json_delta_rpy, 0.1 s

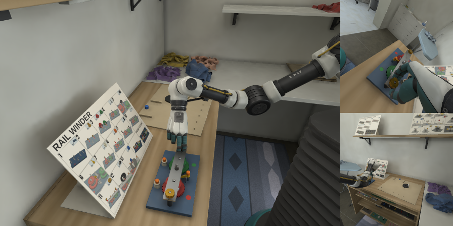R 561 -308 77, 0 0 -100, 39 92 0, 32, tips 15 23 124, 24 70 126, 6 70 125, -10 40 66, -21 39 60. Base. Camera 828 284 642, -29 -79 -54, -94 34 0

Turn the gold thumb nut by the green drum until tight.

{"arm": {"rotation": {"roll": 0.4, "pitch": -0.1, "yaw": 5.8}, "grip": 0.25, "thumb": {"thumb_x": 0.1, "thumb_y": 0.9, "thumb_z": 0.0}, "index": {"index_x": 0.1, "index_y": 4.1, "index_z": -0.8}, "middle": {"middle_x": 0.0, "middle_y": -1.3, "middle_z": 0.0}}}
